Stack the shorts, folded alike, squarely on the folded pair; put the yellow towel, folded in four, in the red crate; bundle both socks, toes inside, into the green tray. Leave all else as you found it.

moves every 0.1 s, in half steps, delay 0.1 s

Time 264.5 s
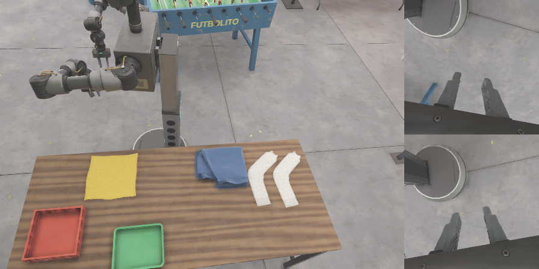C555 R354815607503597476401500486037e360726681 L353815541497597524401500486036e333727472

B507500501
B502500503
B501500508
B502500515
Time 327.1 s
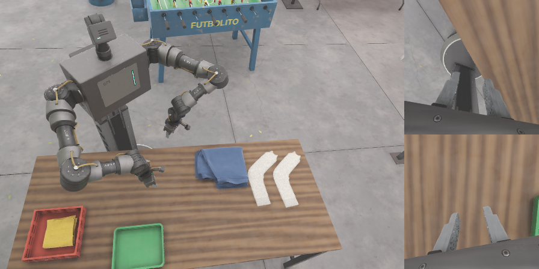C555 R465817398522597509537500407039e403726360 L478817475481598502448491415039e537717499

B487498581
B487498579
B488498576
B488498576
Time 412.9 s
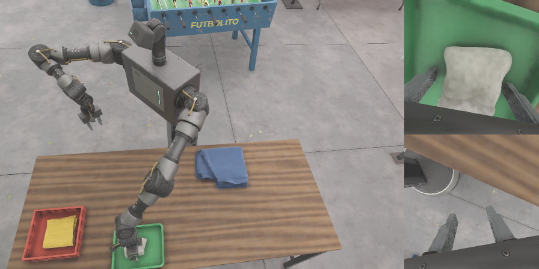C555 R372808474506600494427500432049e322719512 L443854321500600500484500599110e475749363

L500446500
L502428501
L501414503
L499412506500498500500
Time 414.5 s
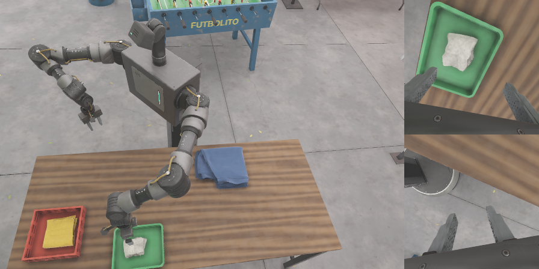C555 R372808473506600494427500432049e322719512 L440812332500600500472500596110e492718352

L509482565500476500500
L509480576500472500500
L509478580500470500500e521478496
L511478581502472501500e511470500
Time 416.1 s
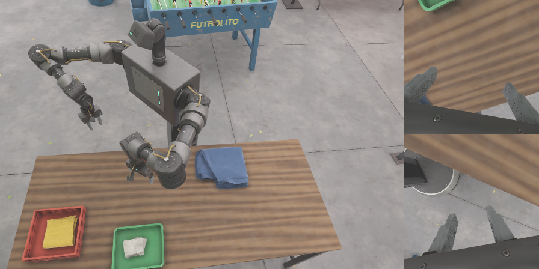C555 R372808474506600494427500432049e322719512 L448795393499600499412500548110e489702354

L500498504
hold
hold
hold
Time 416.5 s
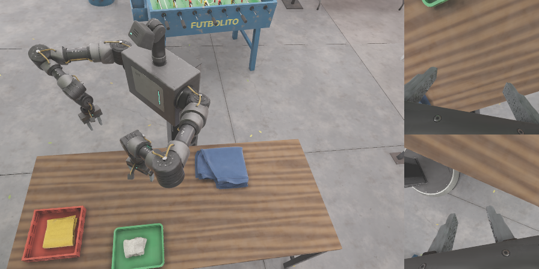C555 R372808474506600494427500432049e322719512 L449795394500600500411500547110e487701355

hold
hold
hold
hold
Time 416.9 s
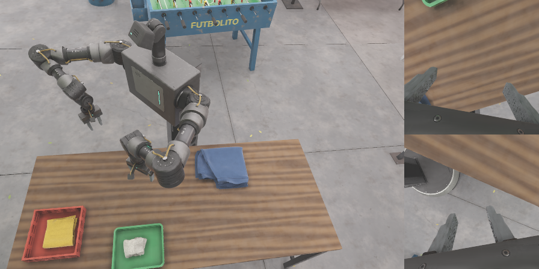C555 R372808474506600494427500432049e322719512 L449795394500600500412500547110e487701355

hold
hold
hold
hold
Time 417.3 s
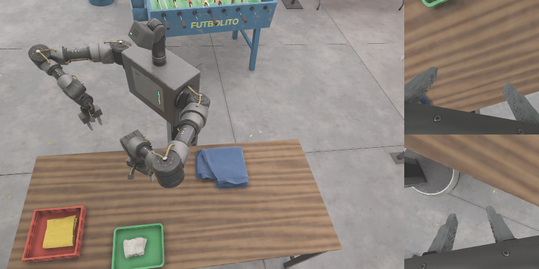C555 R372808474506600494427500432049e322719512 L449795394500600500412500547110e487701355

done
